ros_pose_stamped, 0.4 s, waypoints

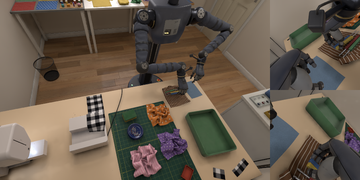R 461 45 788, 1 -5 -100, 99 12 0, 23, tips 16 27 125, 21 66 125, 4 63 125, -12 59 121, -28 62 109. L 395 182 828, 11 -24 -96, -94 30 -18, 25, tips 15 -19 124, 15 -75 125, 6 -43 74, -10 -40 66, -22 -39 60. Base. Camera 954 -574 1677, -54 23 -81, 28 96 8
right_pose: {position: {x: 0.4612, y: 0.0454, z: 0.7882}, orientation: {x: 0.664, y: 0.748, z: -0.017, w: 0.019}}
right_gripper: {position: 0.0225}
right_thumb: {thumb_x: 0.0155, thumb_y: 0.0274, thumb_z: 0.1245}
right_index: {index_x: 0.0213, index_y: 0.0664, index_z: 0.1252}
right_middle: {middle_x: 0.0041, middle_y: 0.0635, middle_z: 0.1253}
right_ring: {ring_x: -0.0121, ring_y: 0.0594, ring_z: 0.1213}
right_little: {little_x: -0.0281, little_y: 0.0617, little_z: 0.1092}
left_pose: {position: {x: 0.3947, y: 0.1820, z: 0.8281}, orientation: {x: 0.578, y: -0.805, z: 0.132, w: 0.027}}
left_gripper: {position: 0.0251}
left_thumb: {thumb_x: 0.0146, thumb_y: -0.0189, thumb_z: 0.1241}
left_index: {index_x: 0.0153, index_y: -0.0746, index_z: 0.1253}
left_middle: {middle_x: 0.0064, middle_y: -0.0434, middle_z: 0.0741}
left_ring: {ring_x: -0.0098, ring_y: -0.0400, ring_z: 0.0661}
left_little: {little_x: -0.0215, little_y: -0.0392, little_z: 0.0598}
base: {forward: 0.0000, left: 0.0000, turn_left: 0.000}

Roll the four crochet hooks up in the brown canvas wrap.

right_pose: {position: {x: 0.4484, y: 0.0468, z: 0.7888}, orientation: {x: 0.647, y: 0.762, z: -0.017, w: 0.019}}
right_gripper: {position: 0.0075}
right_thumb: {thumb_x: 0.0164, thumb_y: 0.0344, thumb_z: 0.1224}
right_index: {index_x: 0.0211, index_y: 0.0633, index_z: 0.1244}
right_middle: {middle_x: 0.0043, middle_y: 0.0610, middle_z: 0.1243}
right_ring: {ring_x: -0.0128, ring_y: 0.0585, ring_z: 0.1213}
right_little: {little_x: -0.0280, little_y: 0.0625, little_z: 0.1092}
left_pose: {position: {x: 0.3946, y: 0.1819, z: 0.8281}, orientation: {x: 0.578, y: -0.805, z: 0.132, w: 0.027}}
left_gripper: {position: 0.0249}
left_thumb: {thumb_x: 0.0147, thumb_y: -0.0190, thumb_z: 0.1241}
left_middle: {middle_x: 0.0066, middle_y: -0.0435, middle_z: 0.0746}
left_ring: {ring_x: -0.0099, ring_y: -0.0399, ring_z: 0.0661}
left_little: {little_x: -0.0211, little_y: -0.0393, little_z: 0.0590}
